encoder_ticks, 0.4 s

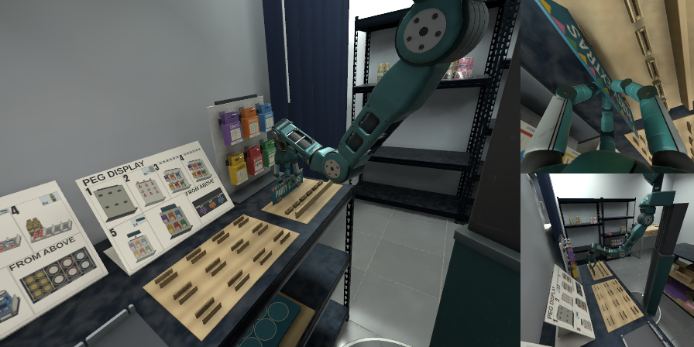R joints -13 27 85 -26 -82 -141, 574 63 54, 0 0 -100, -87 50 0, 14, tips 0 -15 153, 14 8 153, -14 8 153. Torso joints 693. Base. Camera -236 462 462, 88 -31 -37, -37 -92 -11
1904,2360,3018,1753,1118,447,14,0,-15,153,14,8,153,-14,8,153,693,0,0,2048

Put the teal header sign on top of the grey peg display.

1904,2360,3017,1753,1118,447,0,0,-5,153,8,5,153,-6,3,152,693,0,0,2048
